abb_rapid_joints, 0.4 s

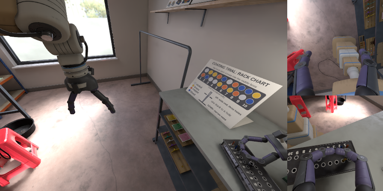R joints 58 91 -71 92 -55 47 116, 318 -420 884, 20 74 -64, 96 -27 0, 0, tips 0 -9 131, 0 7 131. L joints 140 13 -121 92 -71 46 -107, 400 177 1058, 0 0 -100, 0 -100 0, 126, tips 0 75 146, 0 -74 147. Torso joints 450. Base. Head -2 36. Camera 112 -5 1335, 81 -2 -59, -3 -100 0
T_ROB_R: MoveAbsJ [57.9,90.6,-71.4,92.4,-54.9,46.8,115.7], vmax, fine, tool0;
T_ROB_R: g_MoveTo 0.0;
T_ROB_R: Set_thumb [0.0,-8.9,130.5];
T_ROB_R: Set_index [0.0,7.2,131.0];
T_ROB_L: MoveAbsJ [140.3,13.5,-121.5,92.2,-70.9,45.8,-106.7], vmax, fine, tool0;
T_ROB_L: g_MoveTo 126.1;
T_ROB_L: Set_thumb [0.0,74.5,146.0];
T_ROB_L: Set_index [0.0,-74.0,146.6];
Set_torso [450.0];
Set_base [0.0,0.0,0.0];
Set_head [-1.8,36.2];

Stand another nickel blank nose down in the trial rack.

T_ROB_R: MoveAbsJ [57.9,90.6,-71.5,92.4,-54.9,46.8,115.6], vmax, fine, tool0;
T_ROB_R: g_MoveTo 9.8;
T_ROB_R: Set_thumb [0.0,-15.3,130.5];
T_ROB_R: Set_index [0.0,13.2,131.1];
